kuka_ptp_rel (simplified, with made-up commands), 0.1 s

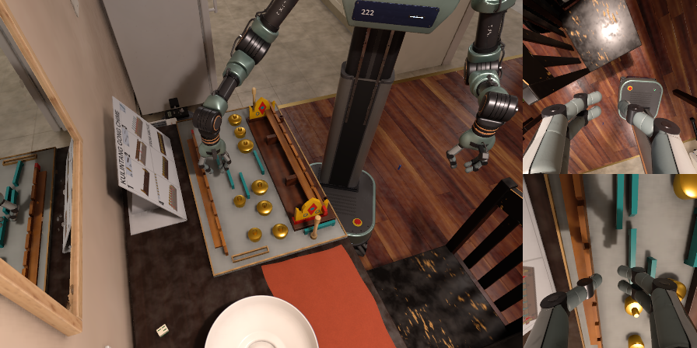R joints 5 34 70 35 -79 -131, 420 -493 842, -1 1 -100, -50 87 1, 21, tips 0 -20 145, 12 19 147, -12 19 146. L joints -12 18 124 17 -110 100, 342 299 968, 0 4 -100, 0 -100 -4, 23, tips 0 20 146, 12 -19 146, -12 -19 147. Torso joints 875. Base. Camera 1174 -163 1800, -62 -13 -77, -21 98 0

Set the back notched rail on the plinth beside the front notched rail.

R: PTP_REL {A1 2.61, A2 -0.42, A3 -4.99, A4 -0.44, A5 1.83, A6 -2.43}
R: GRIP(21.3)
L: PTP_REL {A1 -0.07, A2 0.02, A3 0.09, A4 0.01, A5 0.01, A6 0.03}
L: GRIP(23.4)
